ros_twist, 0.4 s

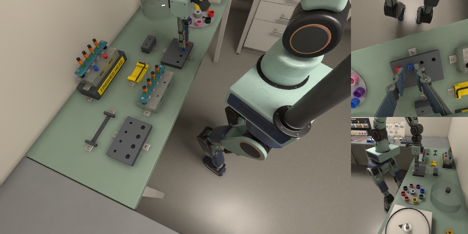R 403 52 930, 1 0 -100, -42 91 0, 25. Camera -26 465 1430, 35 -27 -90, -68 -73 -5

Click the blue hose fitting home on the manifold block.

twist: {linear: {x: -0.003, y: 0.004, z: -0.067}, angular: {x: 0.00, y: 0.00, z: 0.00}}
gripper: {position: 0.025}
